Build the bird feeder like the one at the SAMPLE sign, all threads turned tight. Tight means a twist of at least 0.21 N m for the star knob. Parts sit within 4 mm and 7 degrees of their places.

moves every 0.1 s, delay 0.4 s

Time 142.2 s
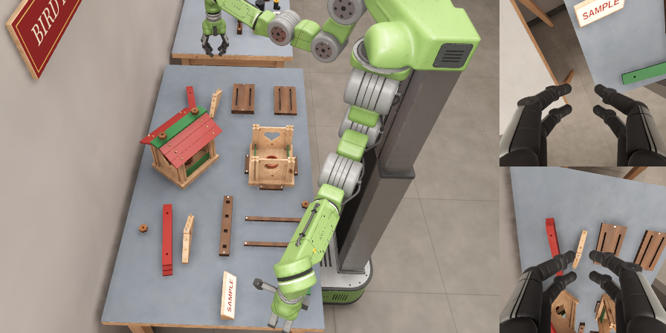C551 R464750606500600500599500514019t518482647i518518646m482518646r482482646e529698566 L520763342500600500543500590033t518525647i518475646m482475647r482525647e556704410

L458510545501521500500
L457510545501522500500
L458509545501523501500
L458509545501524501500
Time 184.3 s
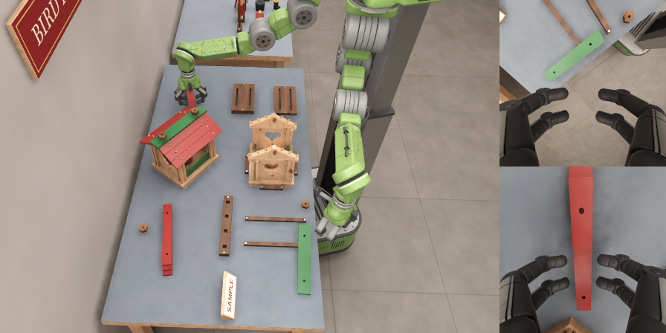C551 R436803585500600500598500520039t518472630i518527631m482527631r482472631e511721591 L561762402500600499567500574039t518528631i518473631m482473630r482527630e574708478

R501504501
hold
hold
hold
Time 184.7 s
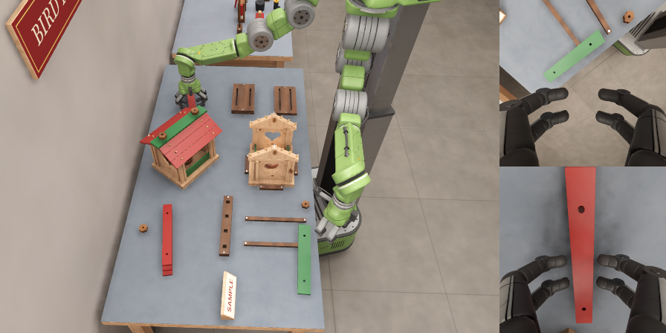C551 R436808585500600501598500520039t518472630i518527631m482527631r482472631e509722591 L561762402500600499567500574039t518528631i518473631m482473630r482527630e574708478

Rt500505500i500495500m500495500r500505500
R501500500
Ri500495500m500495500r500505500
Rt500502500i500495500m500495500r500505500
Rt500502500i500495500m500495500r500505500
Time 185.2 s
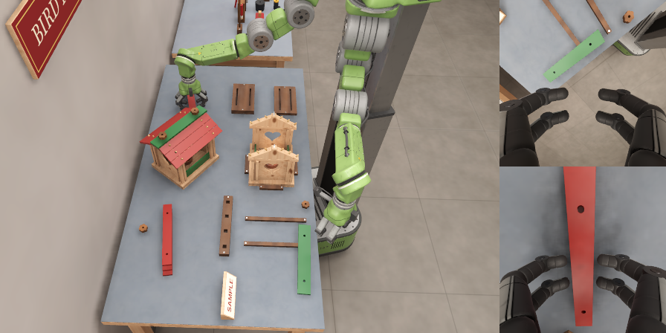C551 R436809585500600501598500520038t518472630i518527631m482527631r482473631e509722591 L561762402500600499567500574039t518528631i518473631m482473630r482527630e574708478

Rt500498500i500498499m500498499r500502499
Rt500501499i500495497m500494497r500506497
Rt500504497i500491495m500490495r500510495
Rt500506497m500490495r500511495
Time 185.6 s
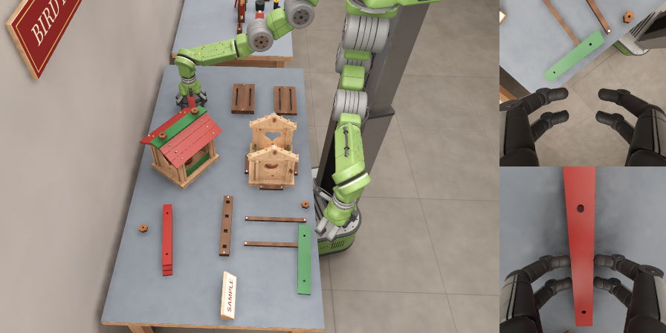C551 R436809585500600501598500520028t518477630i518522631m482522631r482478631e509722591 L561762402500600499567500574039t518528631i518473631m482473630r482527630e574708478

hold
hold
R501494501
R502488501
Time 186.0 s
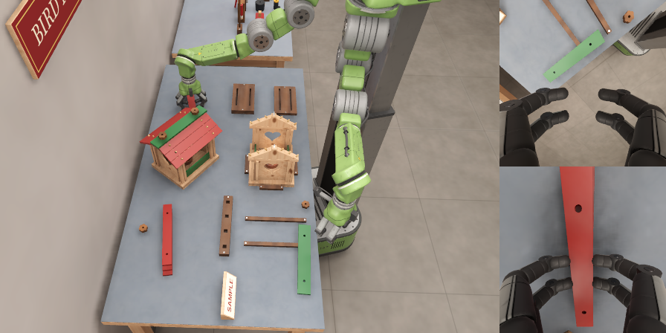C551 R436809585500600501598500520026t518477630i518520630m482520630r482478631e509722591 L561762402500600499567500574039t518528631i518473631m482473630r482527630e574708478

R507479499500501499500r500511495
R515471497500501498500
R526465492500501497500
R537464487501502495500
R546467481501503494500
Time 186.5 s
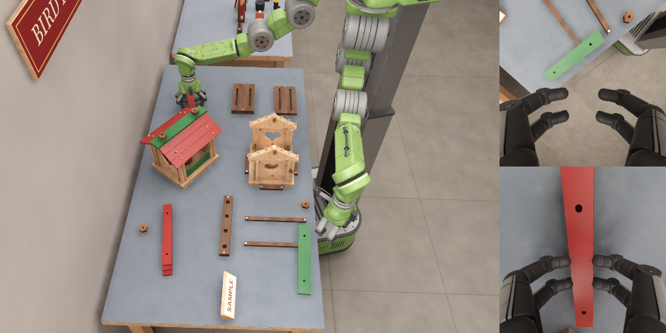C551 R436807585500600501598500520026t518477629i518520630m482520630r482478630e510722591 L561762402500600499567500574039t518528631i518473631m482473630r482527630e574708478

R550472475501503492500
R550476470501503490500
R549479466501504489500
R546481462501504489500
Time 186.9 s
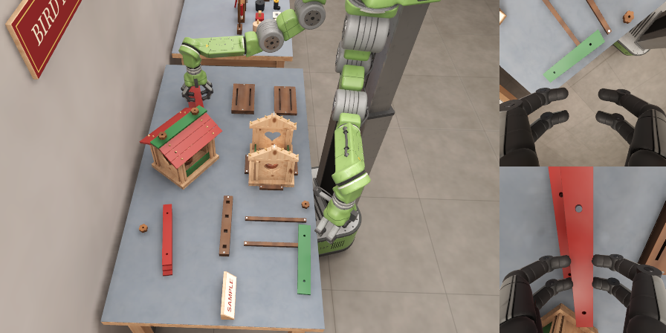C551 R447793581504600501598496517026t518478629i518520630m482520630r482478630e521722591 L561762403500600499567500574039t518528631i518473631m482473630r482527630e574708478

R543482458501504488500
R539482454501505488500
R536481450501505488500
R531481448500504488500
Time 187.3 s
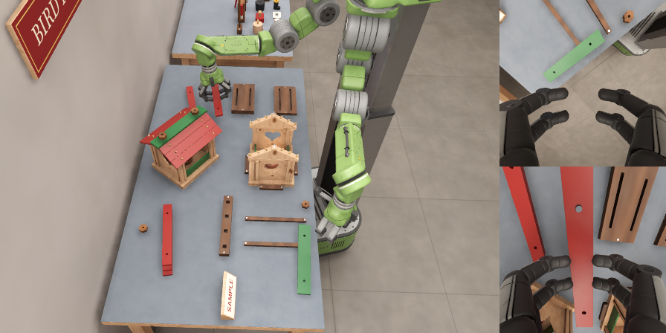C551 R468781569515599502598485512026t518478629i518520630m482520630r482478630e533721589 L561762402500600500567500574039t518528631i518473631m482473630r482527630e574708478

R526482445500504489500
R521483443500504490500
R517485442499504491500
R513489444499504493500
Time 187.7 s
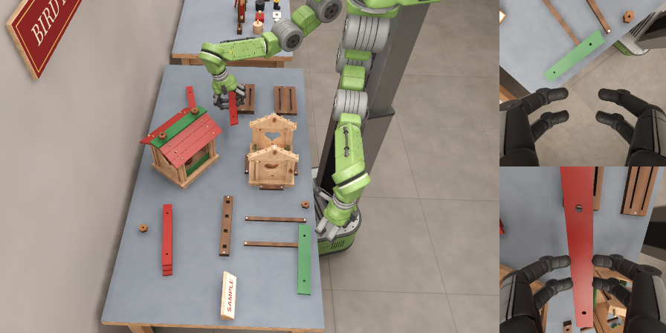C551 R485773548531595502595469505026t518478629i518520630m482520630r482478630e534716584 L561762402500600499567500574039t518528631i518473631m482473630r482527630e574708478

R509495449499503494500
R506502460499502496500
R505508473499501498500
R505509487
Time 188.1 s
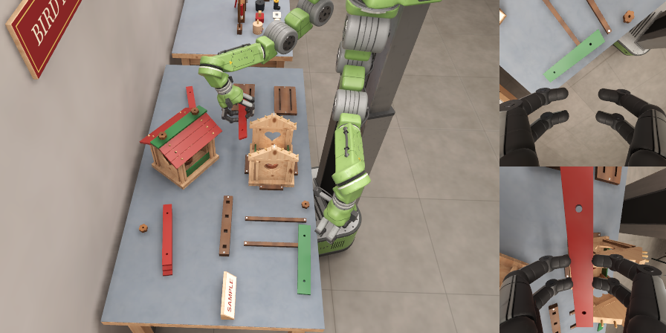C551 R494766523544590501590456500026t518478629i518520630m482520630r482478630e526712572 L561762402500600499567500574039t518528631i518473631m482473630r482527630e574708478

R505508496499501500500
hold
R502501501
hold
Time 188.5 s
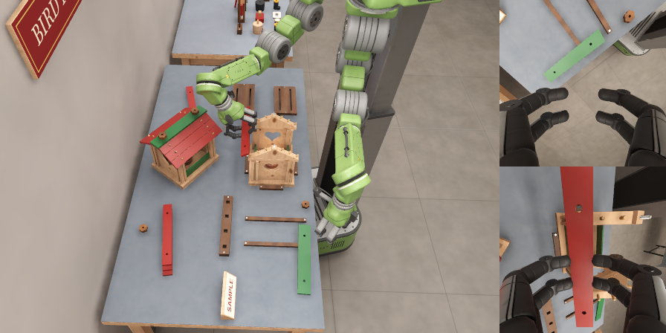C551 R497767505550587500587450497026t518478629i518520630m482520630r482478630e520714560 L561762402500600500567500574039t518528631i518473631m482473630r482527630e574708478

R500500501
hold
hold
hold
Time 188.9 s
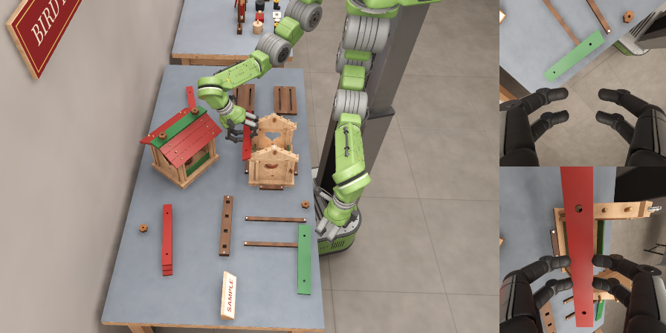C551 R498769504550587499586450497026t518478629i518520630m482520630r482478630e521716560 L561762402500600499567500574039t518528631i518473631m482473630r482527630e574708478

hold
hold
hold
hold
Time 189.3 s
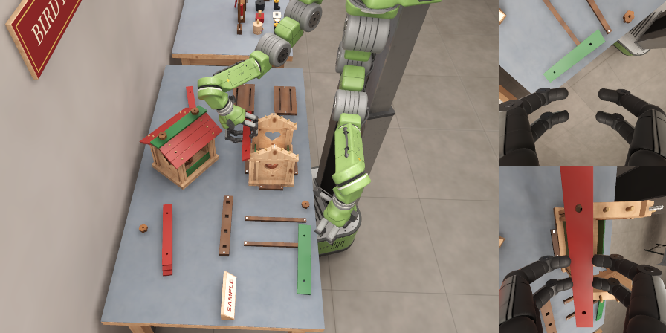C551 R498769504550587499587450497026t518478629i518520630m482520630r482478630e521716560 L561762402500600500567500574039t518528631i518473631m482473630r482527630e574708478

hold
R502500501
R504500502500501501500
R504501502501501502500
R504502501e502499500
R503503501500500500500e501499500
R503504501e501501500
R503504501e501503501
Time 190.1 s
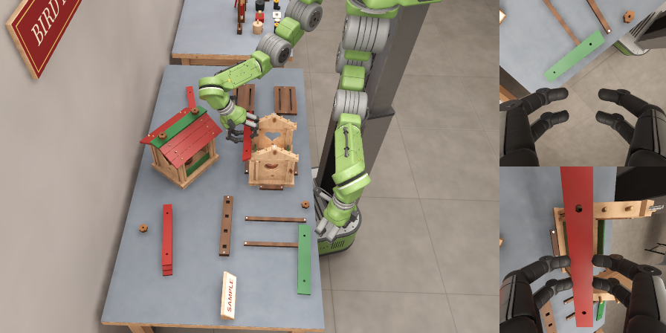C551 R499770504549587499587451496026t518478629i518520630m482520630r482478630e521716561 L561762402500600500567500574039t518528631i518473631m482473630r482527630e574708478

R503503501e502503501
R503504502e502502501
R504504502
R504503501i500493498r500511494
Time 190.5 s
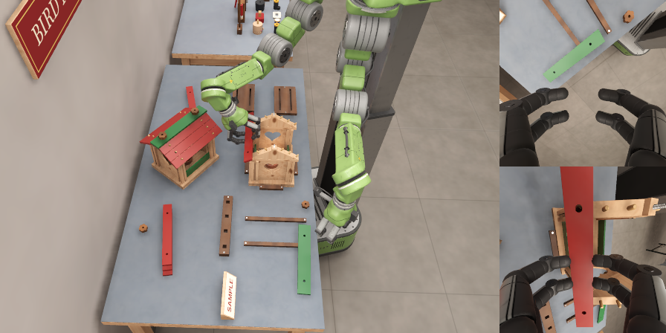C551 R500772504549587499587451496026t518478629i518520630m482520630r482478630e522717561 L561762402500600500567500574039t518528631i518473631m482473630r482527630e574708478

R503503501
R502502501
hold
hold
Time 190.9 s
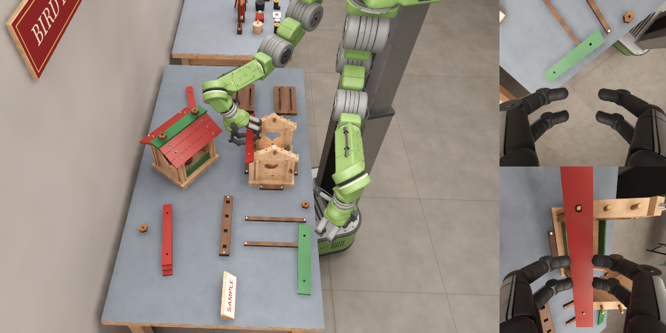C551 R501774504549587499587451496026t518478629i518520630m482520630r482478630e523718561 L561762402500600500567500574039t518528631i518473631m482473630r482527630e574708478

Rt500503499i500494498m500493497r500508496
Rt500501500i500498499m500497499r500503499
Rt500499500i500501500m500501500r500499500
Rt500499500i500501500
Rt500498500i500502500m500502500r500499500
Rt500497500i500502500m500502500r500498500
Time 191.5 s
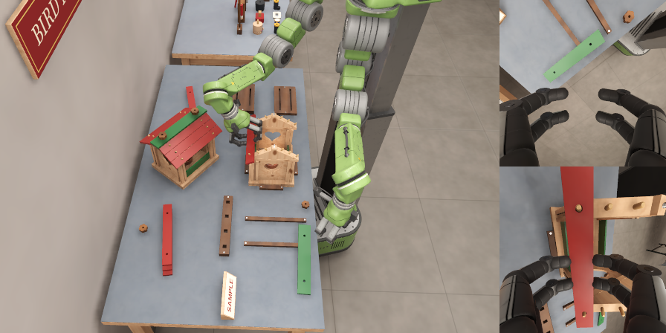C551 R501774504549587499587451496026t518478629i518520630m482521630r482479630e523718561 L561762402500600500567500574039t518528631i518473631m482473630r482527630e574708478

Rt500496500i500503500m500503500r500497500
Rt500498500
Ri500503500m500502500r500499500
hold
R499495502t500501501m500501500
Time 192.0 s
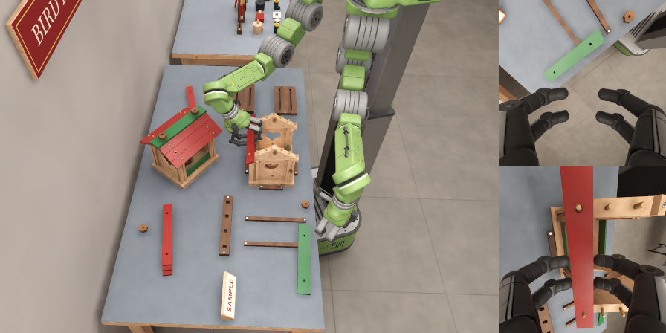C551 R502774504549587499587451496031t518475629i518523630m482523630r482476630e523719561 L561762402500600500567500574039t518528631i518473631m482473630r482527630e574708478

R496490504r500499500
R495485511500500501500
R495483522500499502500
R494486537500498503500
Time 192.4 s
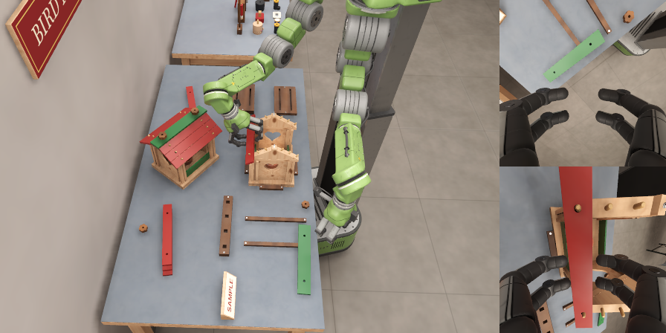C551 R502774504549587499587451496037t518473629i518526630m482526630r482474630e523719561 L561762402500600500567500574039t518528631i518473631m482473630r482527630e574708478

R493492550500498504500
R490498559500497505500
R486503564500496507500
R480506563500496508500
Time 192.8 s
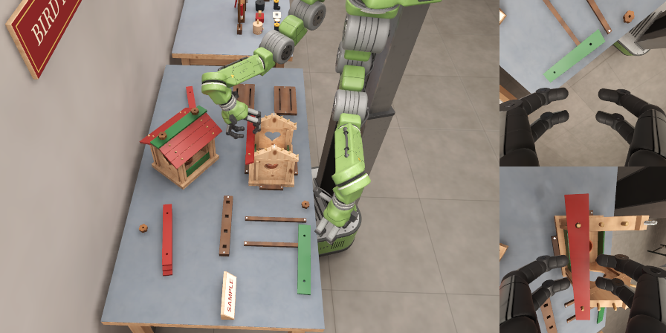C551 R499768511547588499588453496036t518474630i518526630m482526630r482474630e524716564 L561762402500600500567500574039t518528631i518473631m482473630r482527630e574708478

R475508561501495509500
R469509559501495510500
R465509555500495510500
R461509552500495510500
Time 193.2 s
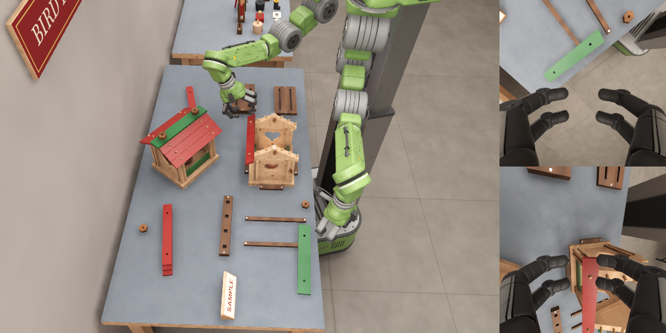C551 R494768536538592500592462500036t518474630i518526630m482526630r482473630e532714578 L561762403500600500567500574039t518528631i518473631m482473630r482527630e574708478

R457509549500494511500
R452509545499495511500
R449511541499495510500
R447516536499496509500
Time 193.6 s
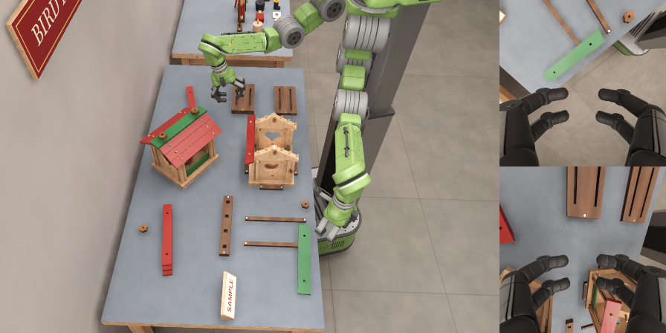C551 R479772560525597501596475507036t518474630i518526630m482526630r482473630e536715587 L561762402500600500567500574039t518528631i518473631m482473630r482527630e574708478

R448523530499497509500
R453532524500497508500
R460540518500497507500
R471543511499498506500
